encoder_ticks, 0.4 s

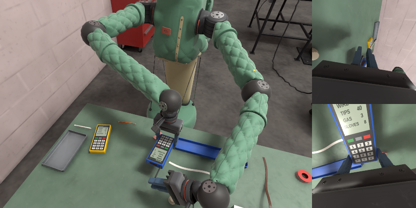R joints 99 2 -103 77 -86 74 -106, 835 247 83, 15 5 -99, 2 -100 -5, 69. L joints 80 36 -77 50 140 -77 -1, 1035 279 114, 3 -88 -48, -13 -48 87, 15. Torso joints 599. Camera 1252 386 761, -63 -29 -72, -42 91 0
3180,2072,874,2922,1067,2893,837,69,2963,2462,1168,2620,3642,1173,2031,15,599

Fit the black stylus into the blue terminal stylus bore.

3180,2072,874,2922,1066,2892,838,58,2962,2464,1168,2624,3641,1176,2033,0,599
